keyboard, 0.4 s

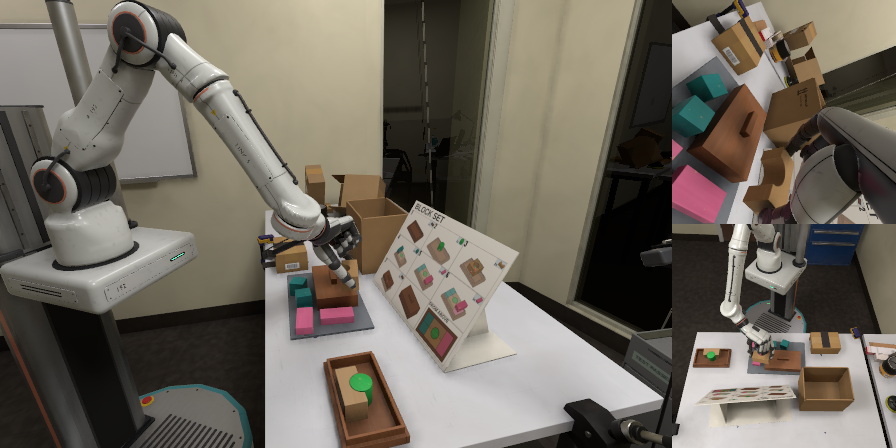R 20 414 798, 50 86 13, 0 -15 99, 57, tips 22 12 177, 21 118 178, 9 64 89, -14 61 79, -31 60 72. Camera 1295, -1 34 94, 100 4 0

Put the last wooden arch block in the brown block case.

> d15 f2 s96 q4 j1 x15
